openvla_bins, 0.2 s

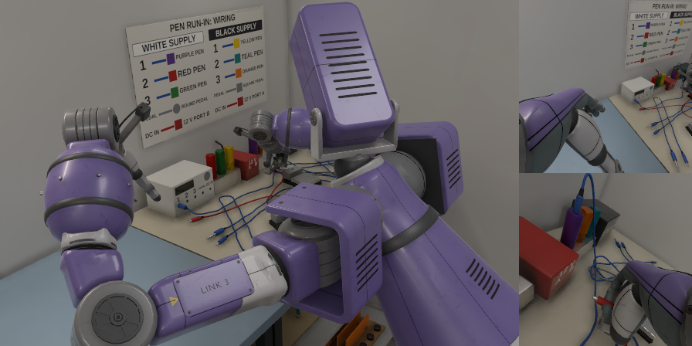R 43 3 1549, -4 90 43, 56 -34 76, 0, tips 17 37 105, 19 56 107, 7 45 62, -10 42 56. L -228 25 925, 41 65 64, 67 27 -69, 96, tips 15 12 123, 21 -106 124, 4 -106 125, -13 -107 122. Base. Camera 1456, -5 -92 -40

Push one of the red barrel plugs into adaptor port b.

122 130 149 129 141 134 1 128 128 128 128 128 128 128 128 128 128 128 128 128 128 128 128 128 128 255 128 128 128 128 128 128 128 128 128 128 128 128 128 128 128
